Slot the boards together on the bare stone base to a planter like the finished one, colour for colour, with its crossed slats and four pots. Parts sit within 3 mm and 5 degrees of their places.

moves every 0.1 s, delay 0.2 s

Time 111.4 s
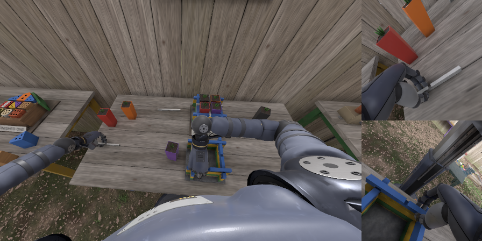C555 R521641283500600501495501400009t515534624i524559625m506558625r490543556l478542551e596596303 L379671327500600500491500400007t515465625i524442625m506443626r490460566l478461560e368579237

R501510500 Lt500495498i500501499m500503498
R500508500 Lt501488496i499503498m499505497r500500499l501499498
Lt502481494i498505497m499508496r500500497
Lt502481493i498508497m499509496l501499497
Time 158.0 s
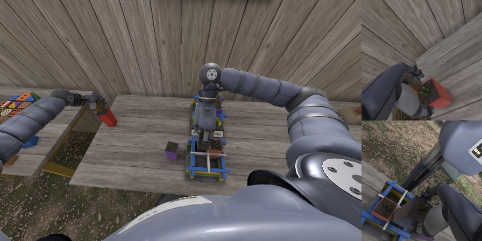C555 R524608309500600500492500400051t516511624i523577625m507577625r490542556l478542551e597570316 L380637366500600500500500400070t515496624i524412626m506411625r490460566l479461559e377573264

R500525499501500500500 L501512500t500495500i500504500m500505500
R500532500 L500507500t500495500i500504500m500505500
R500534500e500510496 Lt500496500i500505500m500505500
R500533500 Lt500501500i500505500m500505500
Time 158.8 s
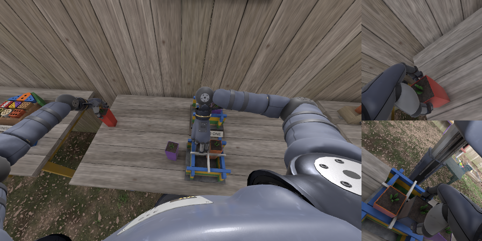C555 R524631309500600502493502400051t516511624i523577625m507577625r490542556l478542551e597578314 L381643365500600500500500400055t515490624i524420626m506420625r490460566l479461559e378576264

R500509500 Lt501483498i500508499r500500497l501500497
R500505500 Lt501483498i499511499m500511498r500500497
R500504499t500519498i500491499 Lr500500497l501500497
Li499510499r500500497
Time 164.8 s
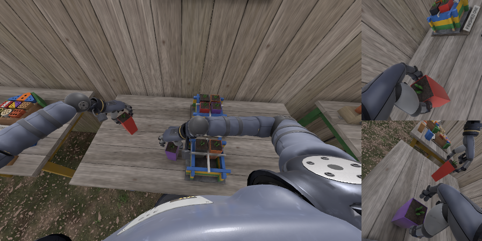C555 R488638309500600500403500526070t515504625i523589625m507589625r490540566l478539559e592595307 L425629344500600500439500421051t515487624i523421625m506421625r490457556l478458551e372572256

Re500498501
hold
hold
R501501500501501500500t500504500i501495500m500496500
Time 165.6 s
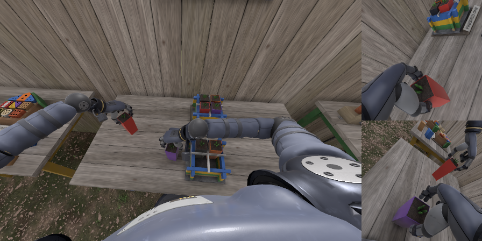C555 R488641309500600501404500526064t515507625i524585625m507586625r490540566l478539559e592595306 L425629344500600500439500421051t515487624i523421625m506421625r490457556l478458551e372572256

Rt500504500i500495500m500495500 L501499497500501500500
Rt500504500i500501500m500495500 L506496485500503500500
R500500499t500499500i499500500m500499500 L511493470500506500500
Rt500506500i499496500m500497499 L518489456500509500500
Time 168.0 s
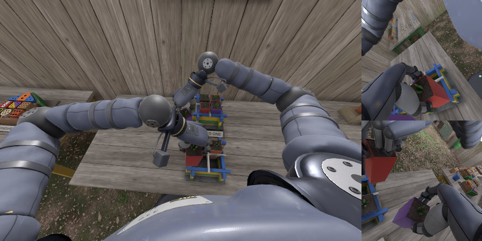C555 R503606334500600500417500444051t515512625i524578625m507579625r490542556l478542551e592572319 L514601290500600500400500501051t515487624i523421625m506421625r490457556l478458551e411568294

R499499499500500499500 L505519501
L500513500
hold
hold
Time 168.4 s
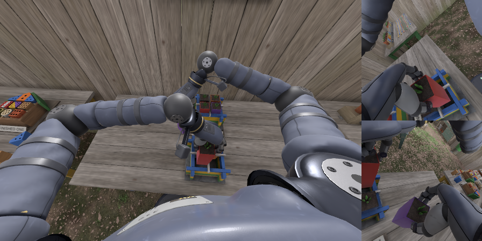C555 R503606334500600501418501443051t515512625i524578625m507579625r490542556l478542551e591572320 L523607292500600499400500508051t515487624i523421625m506421625r490457556l478458551e421571297

L500499499501500500500
hold
hold
L500503500
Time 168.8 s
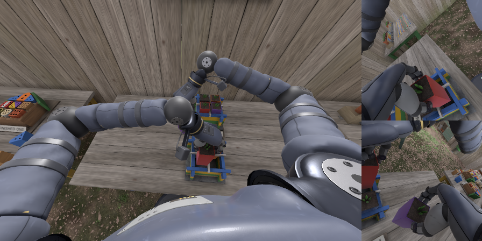C555 R503606334501600501418501443051t515512625i524578625m507579625r490542556l478542551e591572319 L523608292500600500400500508051t515487624i523421625m506421625r490457556l478458551e421571297

L500508500501500500500
L500516499
L500524499
L500530500t500482497i500509499
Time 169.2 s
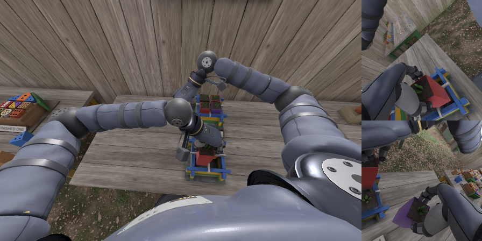C555 R503606334501600501418501443051t515512625i524578625m507579625r490542556l478542551e591572319 L523609292500600501400500508051t515487624i523421625m506421625r490457556l478458551e421572297

L499534500
L499534499e499516493
L500531499e500513494
L500525499
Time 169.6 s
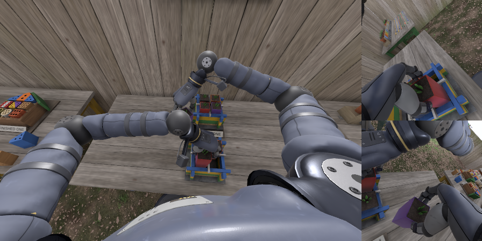C555 R503606334501600501418501443051t515512625i524578625m507579625r490542556l478542551e591572319 L523622292500600501400500508051t515487624i524421625m506421625r490457556l478458551e420580294

L500520500
L500514500
L500509499
L499506499
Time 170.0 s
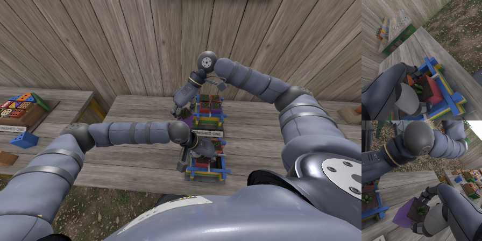C555 R503606334501600501418501443051t515512625i524578625m507579625r490542556l478542551e591572319 L523635292500600501400500508051t515487624i524421625m506421625r490457556l478458551e420585292

L499504500
L500501500
hold
hold
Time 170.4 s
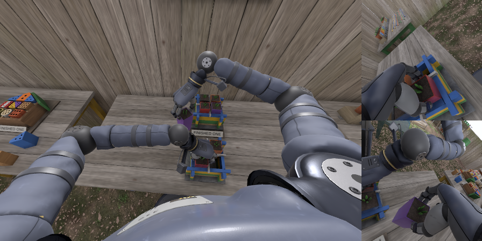C555 R503606334501600501418501443051t515512625i524578625m507579625r490542556l478542551e591572319 L523638292500600501400500508051t515486624i524421625m506421625r490457556l478458551e420587291

Lt501486499i499506500m500507499
R502498499500499500500 Lt500495500i500502500m500502500
R514492497500495500500 L499499500t500501500i500499500m500499500
R528485493500490500500 L499496500t500502500i500498500m500498500
R541477487500484500500 L499485499t500503500i500497500m500497500
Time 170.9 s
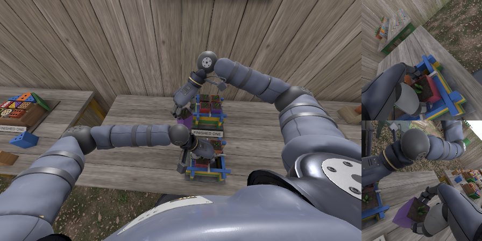C555 R504606334501600501419501442051t515512625i524578625m507579625r490542556l478542551e591572319 L523638292500600501400500508052t515487624i524420625m506420625r490457556l478458551e420587291

R548472480500480500500 L496472498t500504500i500496500m500496500
R546471473500478499500 L486462495t500507500i500493500m500493500r500502504l501502502
R541473467500477499500e523484485 L474460492t500505500i500495500m500495500r500501503l500501503
R534478460500476499500e521486485 L460477489r500502507l501502505
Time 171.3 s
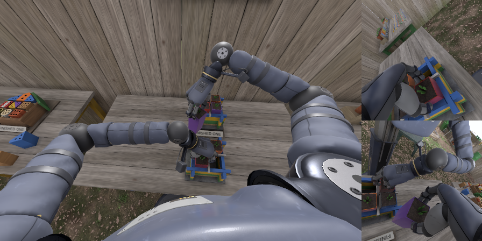C555 R520597329500600501433501426051t515512625i524578625m507579625r490542556l478542551e601567314 L522631292500600501400500508059t515490624i524417625m506416625r490457556l478458551e419584292

R528485454500476499500e517490486 L450498487r500500504l500501503
R521495450499477499500e512497488 L447515485r500500504
R514505450499479499500t502519497m500492499r500501500e510500490 L448526485r500500502l500500502
R507522456499483499500 L450530486r500500502
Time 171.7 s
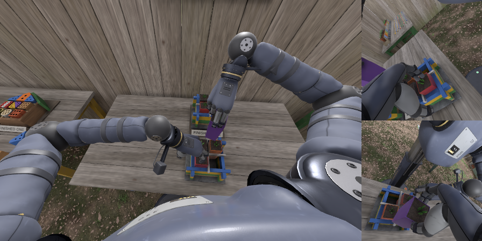C555 R536588312500600503463502407051t515512625i524578625m507579625r490542556l478542551e610561308 L506621288500600502400500508068t515495624i524412625m506412625r490459562l478460556e403578287

R503536464499487499500 L453528487
R501537477499492500500 L463522490r500501501l500500502
R500528489500496500500 L475515493r500501501
R501515496 L488507497r500501501l501500501
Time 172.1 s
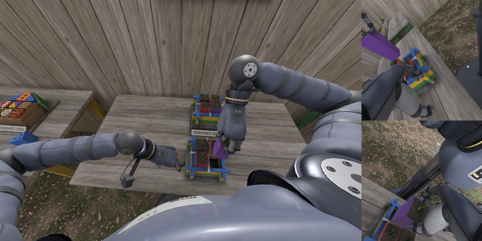C555 R540599292500600502490502400051t516513624i524579625m507579626r490543556l478542551e614565303 L482634281501600501400500508069t515495624i524412625m506412625r490459565l478461558e380579265

Ll501500501
hold
hold
R498502500499499501500 L500500500
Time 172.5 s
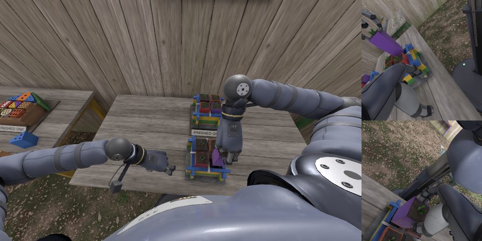C555 R540605290500600502492502400051t516513624i524579625m507579626r490543556l478542551e614567302 L477637280500600501400500508069t515495624i524412625m506412625r490460566l479461559e378579261

R498507500499499502500
R499517500
R500526500
R500532500
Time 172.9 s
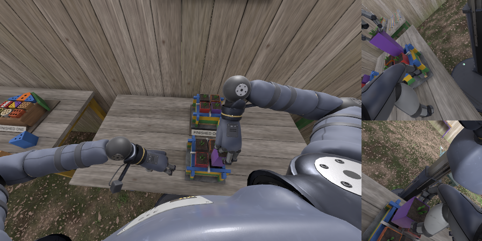C555 R540606291499600501493501400051t516513624i524579625m507579626r490543556l478542551e614568302 L477637280500600501400500508069t515495624i524412625m506412625r490460566l479461560e378579262

R500535500
R499534500
R499530500
R500523499500500500500
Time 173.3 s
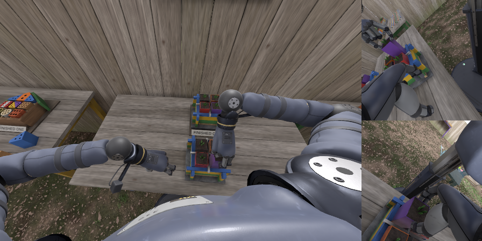C555 R540620291499600501493501400051t516513624i524579625m507579626r490543556l478542551e614573300 L477637280500600501400500508069t515495624i524412625m506412625r490460566l479461560e378579262

R500515499
R500507500
hold
hold
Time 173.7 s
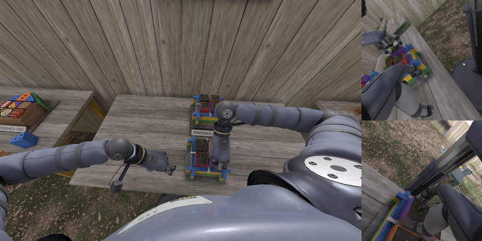C555 R540631291499600501493501400051t516513624i524579625m507579626r490543556l478542551e613577299 L477637280500600501400500508069t515495624i524412625m506412625r490460566l479461560e378579262

hold
R500503500e500498501
R500507500e500498501
R500507500e500500500
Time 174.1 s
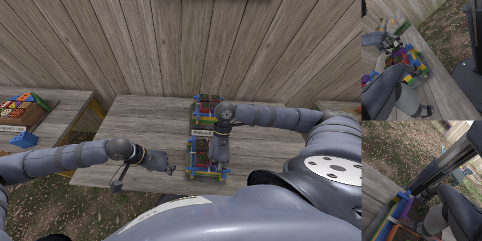C555 R540632291499600501493501400051t516513624i524579625m507579626r490543556l478542551e614577299 L477637280500600501400500508069t515495624i524412625m506412625r490460566l479461560e378579262

R500504500
Rt500518498m499491498
hold
hold
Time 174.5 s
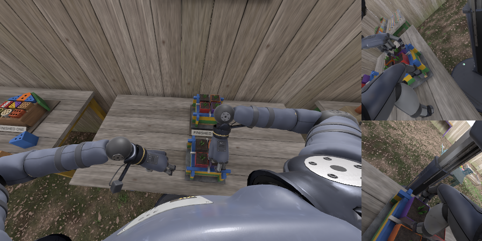C555 R540635291499600501493501400051t516513624i524579625m507579626r490543556l478542551e613577299 L477637280500600501400500508069t515495624i524412625m506412625r490460566l479461560e378579262

R500500499t500509499i499495499m500495499
Rt501500500i500501500m501500500
Rt500499500i500502500m500502500
Rt500499500i500502500m500503500
R500499500t500499500
R500497500i500501500
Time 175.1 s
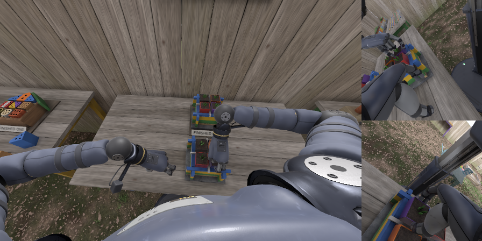C555 R540635291499600501493501400054t516511625i523580625m507580626r490543556l478542551e613577299 L477637280500600501400500508069t515495624i524412625m506412625r490460566l479461560e378579262

R500495500
R500494500
R500492500
R500489500t500501500r500500501l500500501
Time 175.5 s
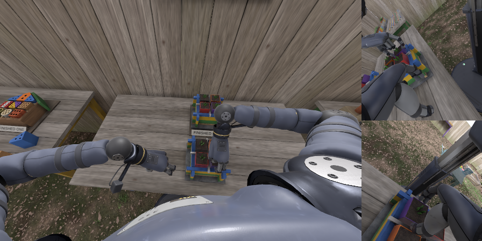C555 R540634290499600501493501400056t516510625i523581625m507582626r490543556l478542551e614576299 L477637280500600501400500508069t515495624i524412625m506412625r490460566l479461560e378579262

R500484501r500498503l500499503
R501476503t499502500r500499503l501497504
R506475511r500498506l500499504
R514481523r500500504l500499502
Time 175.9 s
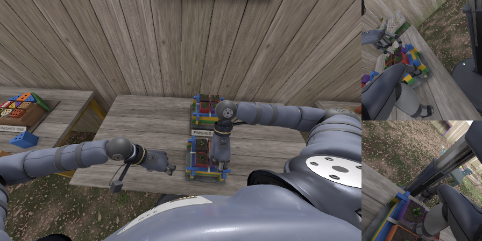C555 R540628291499600501493501400056t516510625i523582625m507582626r490542557l478541552e614575299 L477637280500600501400500508069t515495624i524412625m506412625r490460566l479461560e378579262

R521490536r500500504l500500502
R527500546r500500502
R530507551r500500502l501500502
R530510552r500500502
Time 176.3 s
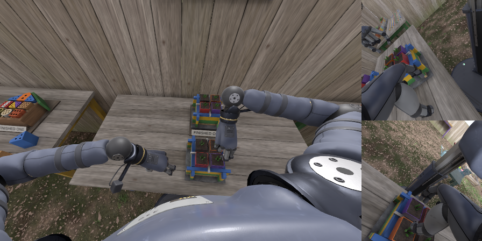C555 R545620300498600501493501400055t515512625i523582625m507582626r490541563l478539556e617570298 L477637280500600501400500508069t515495624i524412625m506412625r490460566l479461560e378579262

R529511553l501500502
R529511553r500499501l500500502
R529511551
R528512549e486502516
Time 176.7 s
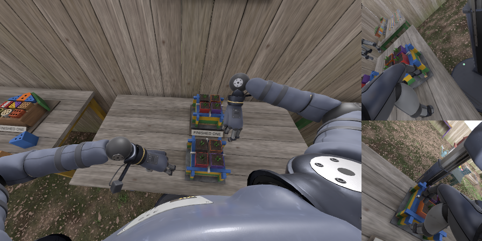C555 R558624323498600500493500400055t515512625i523582625m507582626r490541565l479539558e616569299 L477637280500600501400500508069t515495624i524412625m506412625r490460566l479461560e378579262

R524510542e486497517
R518507531e489496513
R511505519e492498509
hold
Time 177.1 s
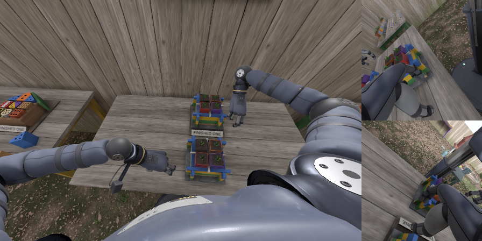C555 R570628344498600500493500400055t515512625i523582625m507582626r490540566l478539559e610570305 L477637280500600501400500508069t515495624i524412625m506412625r490460566l479461560e378579262

R500500501
hold
hold
hold
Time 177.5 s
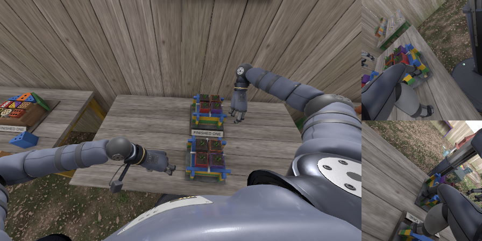C555 R573629349499600500493500400055t515512625i523582625m507582626r490540566l478539559e609569307 L477637280500600501400500508069t515495624i524412625m506412625r490460566l479461560e378579262

R500500500
hold
hold
hold
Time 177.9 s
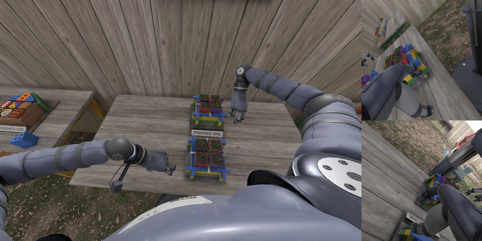C555 R573629349499600501493501400055t515512625i523582625m507582626r490540566l478539559e609569307 L477637280500600501400500508069t515495624i524412625m506412625r490460566l479461560e378579262

hold
hold
hold
hold
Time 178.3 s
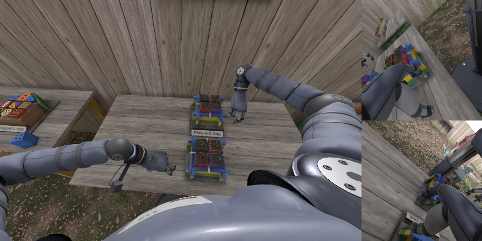C555 R573629349499600501493501400055t515512625i523582625m507582626r490540566l478539559e609569307 L477637280500600501400500508069t515495624i524412625m506412625r490460566l479461560e378579262

done
